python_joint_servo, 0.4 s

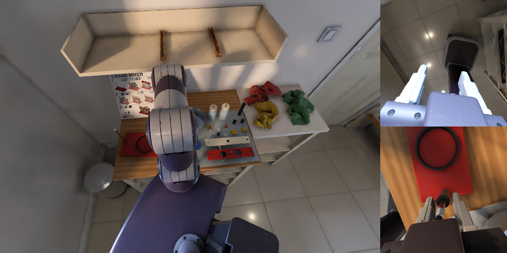R joints 60 5 77 87 71 20 -150, 260 -386 126, 31 12 -94, 35 -94 0, 34. L joints 17 -5 24 138 0 24 -17, 260 249 293, 0 0 -100, 0 -100 0, 60. Torso joints 831. Base. Head -67 58. Camera -32 -64 892, 21 -48 -85, -92 -40 0
right.servo_j([1.045, 0.095, 1.352, 1.517, 1.240, 0.358, -2.610])
right.gripper.move(0.034)
left.servo_j([0.297, -0.093, 0.424, 2.402, 0.002, 0.410, -0.298])
left.gripper.move(0.060)
torso.move(0.831)
base.move(0.000, 0.000, 0.000)
head.move(-1.161, 1.013)

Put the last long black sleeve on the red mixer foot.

right.servo_j([1.204, 0.103, 1.085, 1.699, 0.954, 0.423, -2.470])
left.servo_j([0.296, -0.093, 0.424, 2.402, 0.001, 0.410, -0.297])
head.move(-1.159, 1.012)
